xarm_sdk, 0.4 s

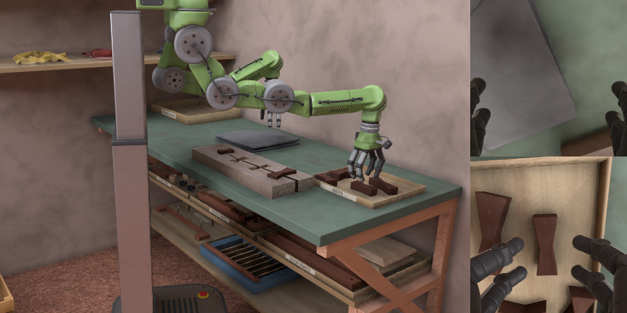R 646 -238 890, 0 0 -100, -92 -40 0, 50, tips 18 -33 146, 18 33 147, -18 33 147, -18 -33 147. L 460 337 948, 0 0 -100, 0 -100 0, 126, tips 18 74 147, 18 -74 147, -18 -74 147, -18 74 147. Base. Camera -53 -1697 1425, 17 94 -29, 99 -17 1
right.set_servo_cartesian([645.8, -237.7, 890.5, 179.7, 0.0, -66.4])
right.set_gripper_position(337)
right.move_thumb(18.1, -33.0, 146.3)
right.move_index(18.4, 33.0, 146.6)
right.move_middle(-18.4, 33.0, 146.8)
right.move_ring(-18.4, -32.9, 146.8)
left.set_servo_cartesian([460.4, 336.5, 948.1, -180.0, 0.1, 0.0])
left.set_gripper_position(850)
left.move_thumb(18.4, 74.0, 146.6)
left.move_index(18.4, -74.1, 146.5)
left.move_middle(-18.4, -74.1, 146.5)
left.move_ring(-18.4, 74.1, 146.5)
base.move(0.0, 0.0, 0.0)

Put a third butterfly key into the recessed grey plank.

right.set_servo_cartesian([645.0, -237.0, 884.4, 180.1, -0.2, -66.3])
right.set_gripper_position(339)
right.move_thumb(18.1, -32.5, 146.3)
right.move_index(18.4, 33.2, 146.5)
right.move_middle(-18.4, 33.1, 146.7)
right.move_ring(-18.4, -33.1, 146.8)
left.set_servo_cartesian([459.5, 336.6, 948.4, -180.0, 0.0, 0.0])
